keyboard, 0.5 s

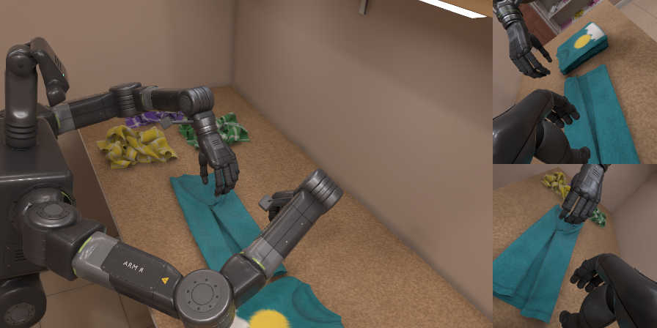R 123 715 885, -2 100 7, -32 -7 95, 44, tips 15 17 124, 21 77 125, 4 76 125, -12 77 122, -28 79 110. L -45 714 1053, -2 100 3, -64 -4 77, 44, tips 15 -17 125, 21 -76 126, 4 -76 125, -13 -77 122, -28 -79 109. Base. Camera 844, 3 52 85, 100 -6 0

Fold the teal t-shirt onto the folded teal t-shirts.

R> f33 q3 L> d16 f21 s93 i1 e9 j1 x1
